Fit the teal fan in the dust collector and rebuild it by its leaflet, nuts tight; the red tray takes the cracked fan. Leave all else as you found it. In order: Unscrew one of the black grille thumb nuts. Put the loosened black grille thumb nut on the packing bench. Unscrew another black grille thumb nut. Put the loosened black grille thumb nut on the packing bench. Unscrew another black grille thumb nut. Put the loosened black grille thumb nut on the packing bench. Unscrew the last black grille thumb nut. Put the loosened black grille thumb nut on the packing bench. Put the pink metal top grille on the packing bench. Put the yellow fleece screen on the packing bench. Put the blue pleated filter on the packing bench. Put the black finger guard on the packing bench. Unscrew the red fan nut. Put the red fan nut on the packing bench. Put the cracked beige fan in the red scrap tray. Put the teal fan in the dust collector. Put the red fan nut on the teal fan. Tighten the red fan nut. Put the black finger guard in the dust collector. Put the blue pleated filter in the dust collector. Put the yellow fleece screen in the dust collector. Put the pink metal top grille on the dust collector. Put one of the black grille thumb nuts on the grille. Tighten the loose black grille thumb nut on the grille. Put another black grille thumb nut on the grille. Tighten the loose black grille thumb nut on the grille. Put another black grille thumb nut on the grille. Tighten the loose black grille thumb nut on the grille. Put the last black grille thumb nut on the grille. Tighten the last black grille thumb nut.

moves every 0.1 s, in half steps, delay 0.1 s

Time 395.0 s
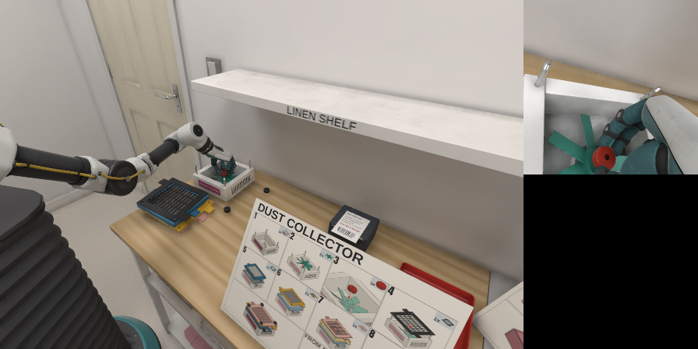C534 R462646476499600500596501528017t514531624i524564625m506563624r490540559l478541553e401597396

R497492499499534498500t501500500i500501500m500501500r500499501l500499501
R497494499499512498500t500498500i500503500m500502500
Rt501496500i500505500m500504500
Rm500504500r500500501
Ri500502500
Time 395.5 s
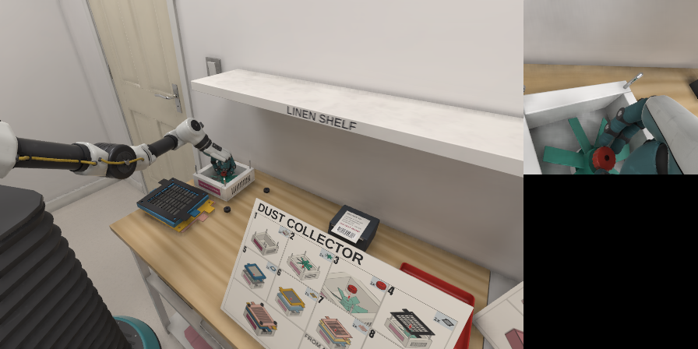C534 R462645476500600500600500505024t514528624i524568625m506567625r490540559l478540554e399589404

Rt500497500r500500502l501500502
R498496497500492500500r500501504l501499504
R498496497500464500500i499501500m500501500
R498498494500438500500r500501503l500500504
R498498494500422500500t501499500r500500502l500500502
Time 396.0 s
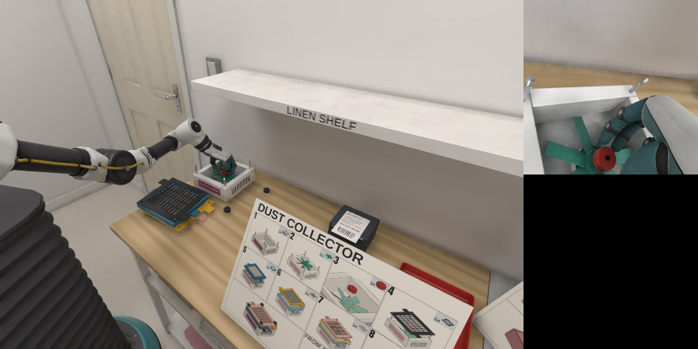C534 R462646476500600500598500521029t514525624i524569625m506569625r490540564l479539557e399592401

R498496494501412502500r500500502
R498496497501404502500l500500501
R501496497502400499500
R500494500502402499500
R499494498501406502500t500504500i500497500m500496500
